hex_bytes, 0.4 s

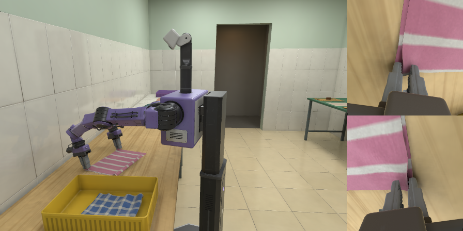R -391 592 1473, 26 96 -11, -89 28 36, 13. L -508 592 1183, 26 96 -10, 89 -28 -36, 13. Base. Camera 616, 0 24 97, 100 1 0

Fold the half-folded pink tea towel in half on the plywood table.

7FA8437D376F8127F9CDC7FA7947E78C4806805CDC800800800
